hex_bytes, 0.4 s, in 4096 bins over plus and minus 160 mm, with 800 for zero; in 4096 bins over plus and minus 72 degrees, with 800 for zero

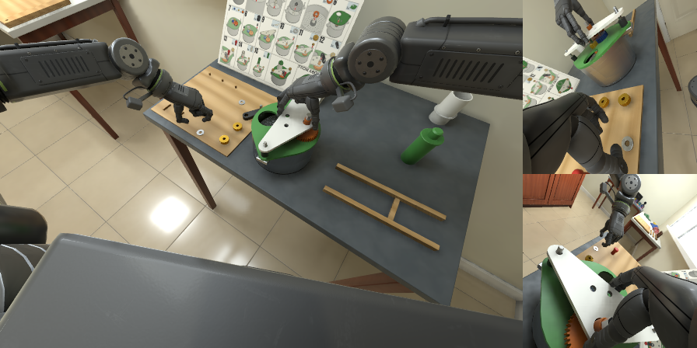R 83 355 352, 0 100 -1, -84 1 54, 76, tips 13 -6 104, 20 83 106, 5 83 106, -9 36 47, -18 35 43. L -180 434 413, 0 100 0, -100 0 -10, 22, tips 14 -16 90, 14 -63 91, 5 -37 62, -8 -34 55, -18 -33 50. Base. Head 10 60. Camera 486, 0 87 50, 100 0 0

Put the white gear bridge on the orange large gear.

8047FE8548008008003BE800800800800800800800800800800800800800800800806801899800800800BC88057E77FF80480A80080080D8017F38007FF7FA801815800800800800800
